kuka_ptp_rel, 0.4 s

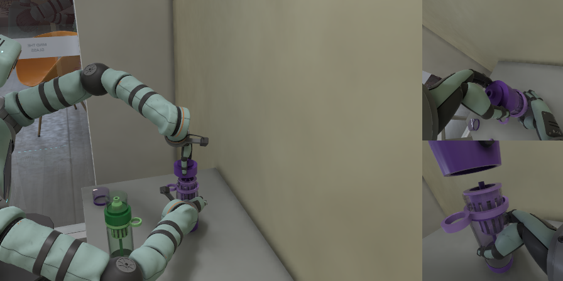R joints 67 42 -64 88 -108 24 -129, 572 28 877, -19 81 -55, 97 23 1, 51, tips 14 9 104, 18 71 105, 4 74 105. L joints 125 20 -103 64 140 -124 171, 572 20 1018, 0 0 -100, -40 -92 0, 58, tips 15 -5 105, 17 -76 105, 2 -76 105. Torso joints 199. Base. Camera 302 -1028 1606, 28 86 -43, 95 -31 1

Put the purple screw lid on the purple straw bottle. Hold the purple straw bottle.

R: GRIP(35.8)
L: PTP_REL {A1 -1.26, A2 -1.12, A3 -0.01, A4 -1.55, A5 -1.33, A6 0.75, A7 -0.69}
L: GRIP(43.1)
